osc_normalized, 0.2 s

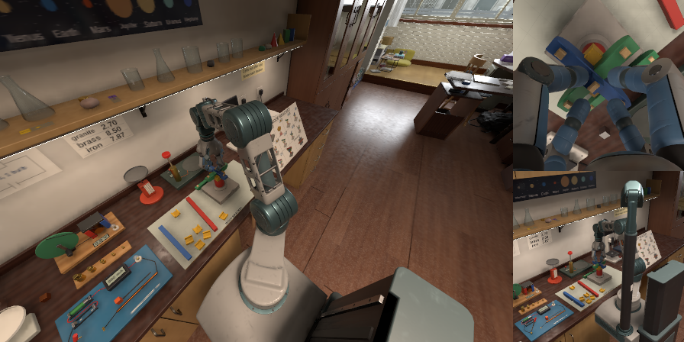R 544 -190 204, 2 1 -100, 100 8 2, 36, tips 0 -28 157, 27 0 157, 0 27 158, -27 0 158. Base. Camera -6 103 777, 47 -51 -72, -74 -68 0

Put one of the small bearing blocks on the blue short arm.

[0.035, 0.233, 0.028, 0.000, 0.000, 0.000, 0.48, 0.000, 0.000, 0.000, 0.000, 0.000, 0.000, 0.000, 0.000, 0.000, 0.000, 0.000, 0.000, 0.000, 0.000, 0.000]
